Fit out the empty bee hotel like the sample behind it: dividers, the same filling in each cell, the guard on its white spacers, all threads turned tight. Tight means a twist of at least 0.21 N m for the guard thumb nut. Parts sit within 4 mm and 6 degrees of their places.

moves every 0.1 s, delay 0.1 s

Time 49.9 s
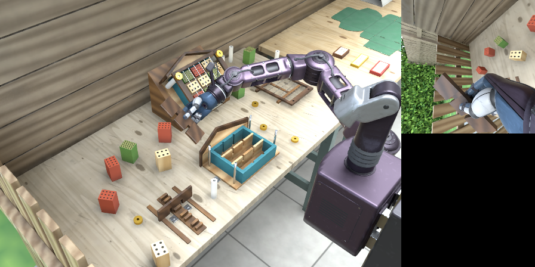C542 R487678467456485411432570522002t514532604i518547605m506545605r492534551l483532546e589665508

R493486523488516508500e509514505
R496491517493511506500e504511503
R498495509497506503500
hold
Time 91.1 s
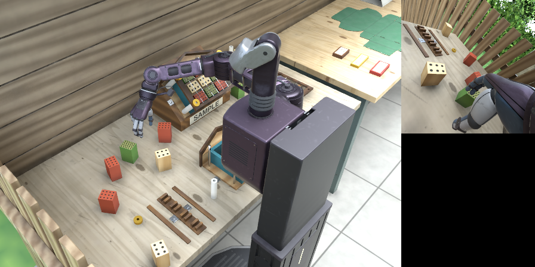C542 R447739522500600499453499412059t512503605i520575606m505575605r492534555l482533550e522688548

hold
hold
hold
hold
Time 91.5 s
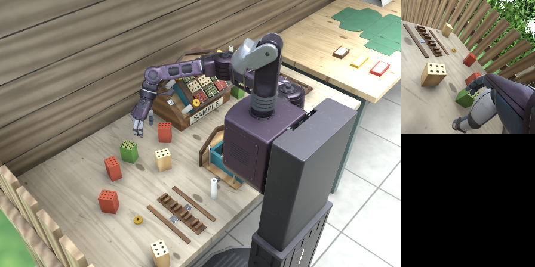C542 R448739522499600499453499412059t512503605i520575606m505575605r492534555l482533550e521688547

hold
R494497493500499500500
R485495487500497500500
R475492480501496500500
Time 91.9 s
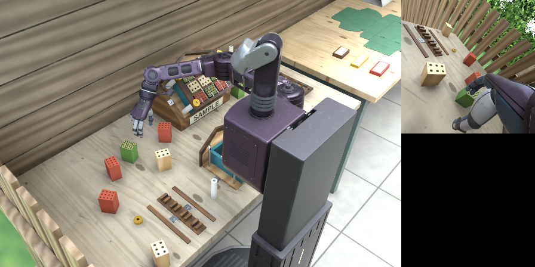C542 R447739521500600499454499411059t512503605i520575606m505575605r492534555l482533550e521688547

R470492475501495500500
R470499475501495500500
R474508478501495500500
R483514486
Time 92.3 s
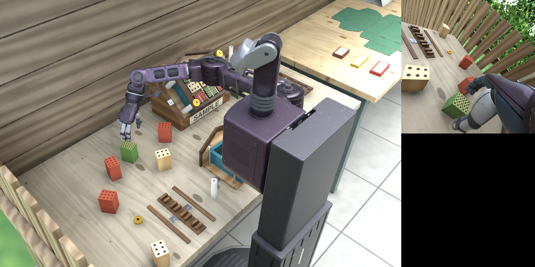C542 R436737513500600499459499409059t512503605i520575606m505575605r492534555l482533550e509688537

R493514493
R499509498
hold
R501500500
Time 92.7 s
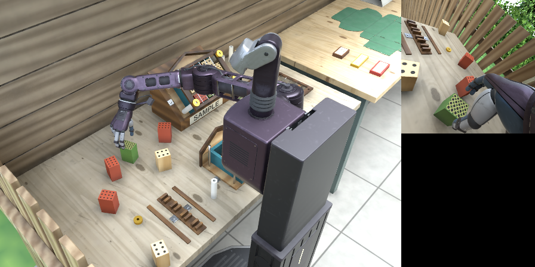C542 R432742509500600500462500408059t512503605i520575606m505575605r492534555l482533550e503691530

hold
hold
hold
R500507499t500504500i500496500m501495500
R500515499
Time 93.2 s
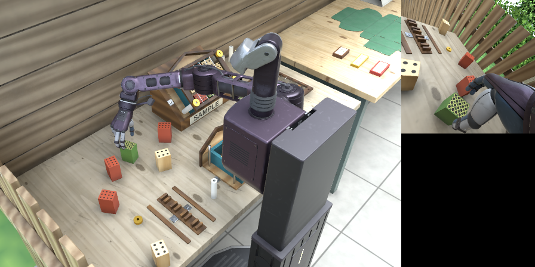C542 R432742510500600500462500408059t512503605i520575606m505575605r492534555l482533550e503691530

R500520498i500496500m500495500
R500518499t500504500i500496500m500495500
R501511499t500504500i500496500m500495500
R501504499i500496500m500495500
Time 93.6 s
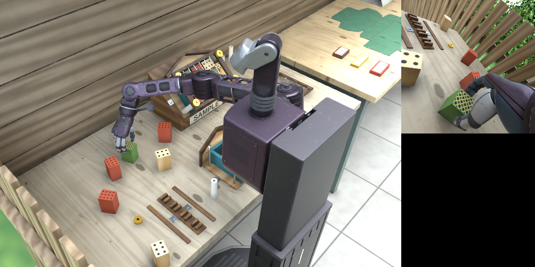C542 R432749510500600500462500408048t512508605i520570606m505568605r492534555l482533550e503695528

Rt500504500i500495500m500495500
Rt500504500i500495500m500495500
Rt500504500i500495500m500495500
Rt500504500i500495500m500494500
